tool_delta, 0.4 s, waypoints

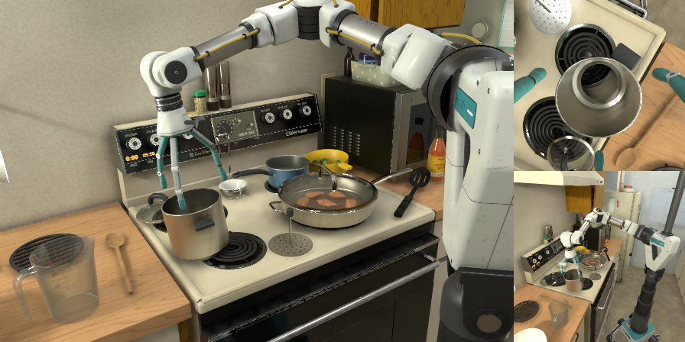R -181 421 970, 12 99 1, -88 11 -45, 167, tips 0 -90 200, 77 45 200, -78 45 200. Base. Camera 601, -2 37 93, 100 4 0

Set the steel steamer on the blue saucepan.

R487496501500499503501t500500500i500500500m500500500 B500500500
